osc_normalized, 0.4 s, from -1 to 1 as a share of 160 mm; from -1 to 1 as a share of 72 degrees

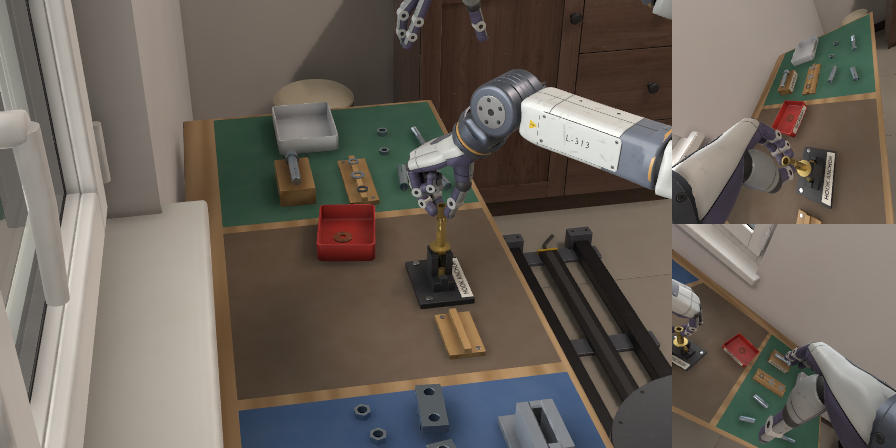R 560 -132 292, 0 0 -100, 100 0 0, 96, tips 15 -12 123, 21 106 124, 4 106 125, -13 107 122, -28 104 102. L 614 105 137, 0 1 -100, -65 76 1, 7, tips 16 -36 124, 24 -58 125, 6 -57 125, -10 -41 57, -21 -41 52. Camera 910 1275 867, -10 -84 -53, -99 14 -3

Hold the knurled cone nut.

[0.000, 0.000, 0.000, 0.000, 0.000, 0.000, -1.00, 0.000, 0.000, 0.000, 0.000, 0.000, 0.000, 0.000, 0.000, 0.000, 0.000, 0.000, 0.000, 0.000, 0.000, 0.000, -0.001, -0.001, -0.003, 0.000, 0.005, -0.559, 1.00, -0.009, 0.025, 0.012, 0.001, -0.011, 0.006, 0.001, -0.009, 0.007, 0.002, -0.011, -0.005, 0.000, 0.000, 0.000]
